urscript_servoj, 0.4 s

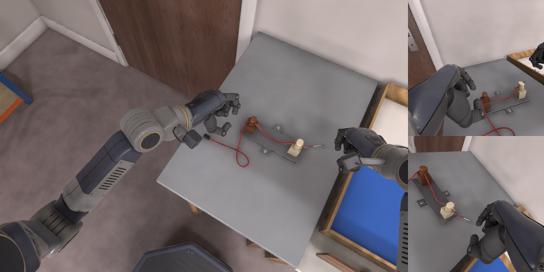R joints 31 55 -57 69 56 -70 -5, 608 -140 855, -12 10 -99, 87 48 -6, 10, tips 17 30 106, 17 65 108, 7 44 73, -10 41 65, -22 40 59. L joints 62 22 -71 106 33 -49 24, 541 115 895, 30 -53 -79, -95 -7 -31, 10, tips 17 -29 106, 18 -65 107, 7 -43 74, -10 -40 66, -22 -39 59. Torso joints 548. Base. Camera 265 -7 1493, 31 25 -92, 55 -84 -4
servoj([0.5454, 0.9580, -0.9871, 1.2071, 0.9710, -1.2210, -0.0884]) # right
rq_move(229) # right
set_thumb([0.017, 0.030, 0.106]) # right
set_index([0.017, 0.065, 0.108]) # right
set_middle([0.007, 0.044, 0.073]) # right
set_ring([-0.010, 0.041, 0.065]) # right
set_little([-0.022, 0.040, 0.059]) # right
servoj([1.0861, 0.3824, -1.2371, 1.8545, 0.5799, -0.8619, 0.4237]) # left
rq_move(228) # left
set_thumb([0.017, -0.029, 0.106]) # left
set_index([0.018, -0.065, 0.107]) # left
set_middle([0.007, -0.043, 0.074]) # left
set_ring([-0.010, -0.040, 0.066]) # left
set_little([-0.022, -0.039, 0.059]) # left
set_torso([0.548])
set_base([0.000, 0.000, 0.0000])

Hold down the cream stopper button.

servoj([0.6115, 0.9400, -0.9850, 1.3337, 0.9736, -1.3088, -0.0567]) # right
rq_move(230) # right
set_middle([0.006, 0.044, 0.074]) # right
set_ring([-0.010, 0.041, 0.066]) # right
set_little([-0.021, 0.039, 0.060]) # right
servoj([1.0813, 0.3864, -1.2345, 1.8517, 0.5794, -0.8634, 0.4271]) # left
rq_move(229) # left
set_thumb([0.017, -0.029, 0.107]) # left
set_ring([-0.010, -0.041, 0.066]) # left
set_little([-0.021, -0.039, 0.059]) # left
set_base([0.000, 0.000, 0.0003])
